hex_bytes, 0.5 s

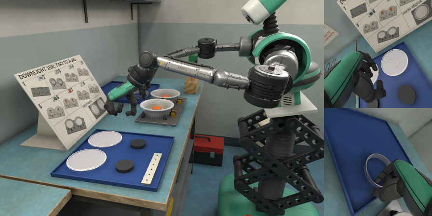R -107 424 1285, 0 100 0, -41 0 91, 5, tips 15 32 125, 15 61 126, 6 44 74, -10 40 66, -21 39 59. L -135 325 754, 1 100 0, 100 -1 -7, 14, tips 17 -26 106, 18 -68 108, 6 -44 74, -10 -40 66, -21 -39 59. Base. Camera 1229, 0 36 93, 100 0 0

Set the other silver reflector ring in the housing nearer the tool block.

803804802800800800FFF7F986E808810785801800800800800800800800800800800800800800800800D91800800800800800800800800800800800800800800800800800800
